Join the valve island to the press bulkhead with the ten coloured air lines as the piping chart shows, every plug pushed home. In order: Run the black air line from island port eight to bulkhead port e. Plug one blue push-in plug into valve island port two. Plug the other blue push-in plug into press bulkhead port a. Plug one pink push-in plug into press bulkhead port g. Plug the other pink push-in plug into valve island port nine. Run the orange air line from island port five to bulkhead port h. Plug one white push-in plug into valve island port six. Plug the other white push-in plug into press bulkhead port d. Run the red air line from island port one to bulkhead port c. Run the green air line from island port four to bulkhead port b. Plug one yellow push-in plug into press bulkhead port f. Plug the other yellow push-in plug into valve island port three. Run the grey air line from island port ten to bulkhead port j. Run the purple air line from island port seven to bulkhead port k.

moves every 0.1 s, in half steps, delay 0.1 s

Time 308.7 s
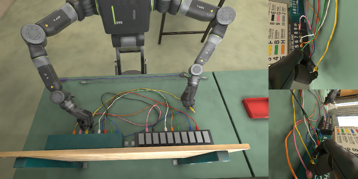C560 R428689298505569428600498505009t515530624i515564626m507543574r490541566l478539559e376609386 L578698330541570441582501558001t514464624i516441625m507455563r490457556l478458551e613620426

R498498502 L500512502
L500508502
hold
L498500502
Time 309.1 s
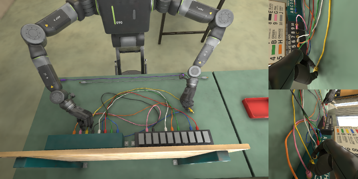C560 R428689298505569428600498505009t515530624i515564626m507543574r490541566l478539559e376609386 L578701330541569441582501558001t514464624i516441625m507455563r490457556l478458551e613621425

hold
hold
L500498502
Lt502493498i501507498
Lt500497499i500502499
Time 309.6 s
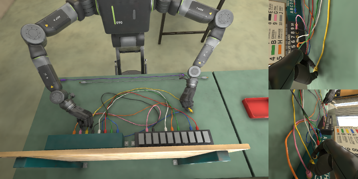C560 R428689298505569428600498505009t515530624i515564626m507543574r490541566l478539559e376609386 L578701330541569441582501558001t514464624i516441625m507455563r490457556l478458551e613621425

Lt500501500i500499500
Lt500501500i500499500
Lt500502500i500499500
Lt500502500i500498500
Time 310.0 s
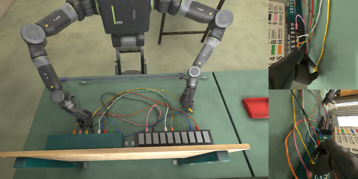C560 R428689298505569428600498505009t515530624i515564626m507543574r490541566l478539559e376609386 L578701330541569441582501558003t514466624i516439625m507455563r490457556l478458551e613621425

Lt500504500i500497500
Lt500504500m500500502r500501502l500501501
Lm500501505r500501504l500502504
Lt501502500i500499500m500501504l501503504
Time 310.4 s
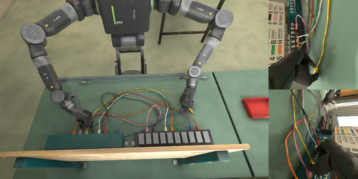C560 R428689298505569428600498505009t515530624i515564626m507543574r490541566l478539559e376609386 L578701330541569441582501558009t514470624i516436625m507455564r490458557l478459551e613621425

Li499499500m500501507r500501506l501501505
Lm500500504
Lm500499504r500500503l500500503
L498490502500498500500m500500502r500500502
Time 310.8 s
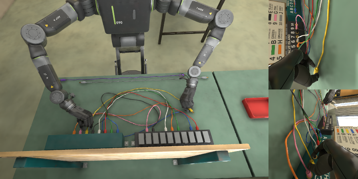C560 R428689298505569428600498505009t515530624i515564626m507543574r490541566l478539559e376609386 L578701330541569441582501558010t515471624i515435625m507457570r490459563l479461557e613621425

L498482502500496500500t500499500i500501500m499500504r500501503l500500502
L496476500498488500500t501497500i501504499m499500502r500501502
L496474500498480500500t500499501i500501500m500500502
L494480502500478500500t500497499i500504499
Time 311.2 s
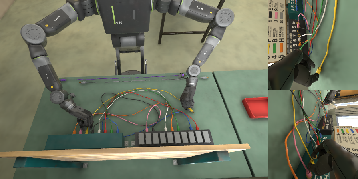C560 R428689298505569428600498505009t515530624i515564626m507543574r490541566l478539559e376609386 L577697330545569444577502564007t515469624i516437625m506457574r490460566l478461559e613620425

L496488504500480500500t500501500i500499500
L496494502500488500500t500501500
L498496502i500498501
hold
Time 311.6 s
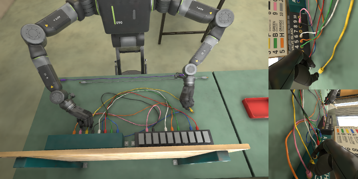C560 R428689298505569428600498505009t515530624i515564626m507543574r490541566l478539559e376609386 L577696330550569449570502571007t515469624i516437625m507457574r490460566l478461559e612620424

hold
hold
L500498502500502500500
L502498502500506500500
L504496502500512500500
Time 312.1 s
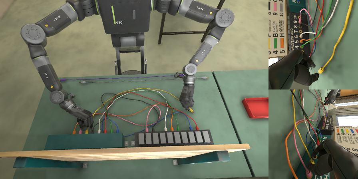C560 R428689298505569428600498505009t515530624i515564626m507543574r490541566l478539559e376609386 L577696330550569448571502570008t515470624i515436626m507457574r490460566l478461559e612620424

L504496504500516500500
L504498504500518500500
L506498504500516500500
L504498504500512500500
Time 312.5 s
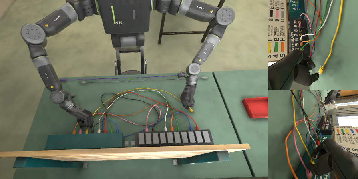C560 R428689298505569428600498505009t515530624i515564626m507543574r490541566l478539559e376609386 L578696331544569443579501562008t515470624i515436626m507457574r490460566l478461559e613619426

L502498504500508500500
L500498502500504500500
hold
hold
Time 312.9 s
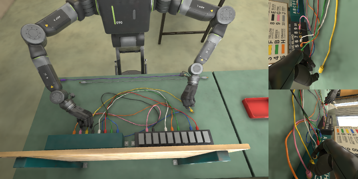C560 R428689298505569428600498505009t515530624i515564626m507543574r490541566l478539559e376609386 L578696331541569441582501558008t515470624i515436626m507457574r490460566l478461559e614618427

hold
L500508502500502500500
L500516502500504500500
L500520502
L498518502
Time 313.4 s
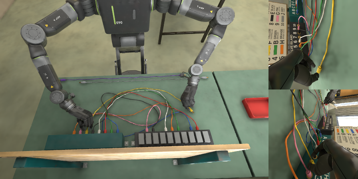C560 R428689298505569428600498505009t515530624i515564626m507543574r490541566l478539559e376609386 L578698331540570440583501556008t515470624i515436626m507457574r490460566l478461559e614619427

L498516502
L498510502
L500504502
Lt500498500i500504500
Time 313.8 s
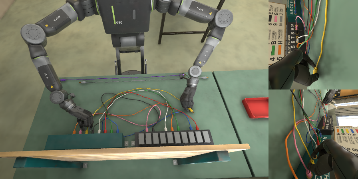C560 R428689298505569428600498505009t515530624i515564626m507543574r490541566l478539559e376609386 L578701331540570440583501556008t515470624i515436626m507457574r490460566l478461559e613622427

L500500500t500495500i500506500
Li500506500
Lt501496500i501506500
Lt501500500i501503499
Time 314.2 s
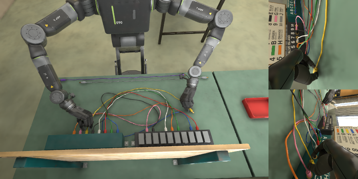C560 R428689298505569428600498505009t515530624i515564626m507543574r490541566l478539559e377609386 L578701330540569440583502556003t515467624i515440626m507457574r490460566l478461559e613622427

Lt501493498i502509497m500500499r500500499l501500499
Lt501486495i502515494m500500497r500500497l501500497
Lt502482494i503517493
Lt502484494m500500497r500500497
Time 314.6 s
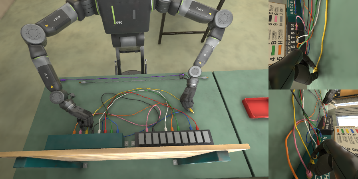C560 R428690298505569428600498505009t515530624i515564626m507543574r490541566l478539559e377609386 L578701330540569440583502556001t515465624i516442625m507457572r490460563l479461557e613622427

L500500504t502484494i503517493m500500497r500500497l501500498
L500498504t503479492i504522491m500500497l501499498
L500494502t503478491i504523490m500500497r500500497l500499498
L498484498500502500500t503481493i504520492m500500497r500499497l500500498
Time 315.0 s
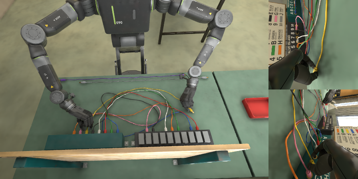C560 R428689298505569428600498505009t515530624i515564626m507543574r490541566l478539559e376609386 L578701331540570440583502556001t515465624i516443625m507456569r490460561l479460555e613622427

L496470492t502487496i502513495m500500497l500500498
L497456484500506500500t502490497i500511496m500500497r500499497l500499498
L495442474500512500500m500500497l500499498e499454482
L489436464500520500500r500499498e495442474
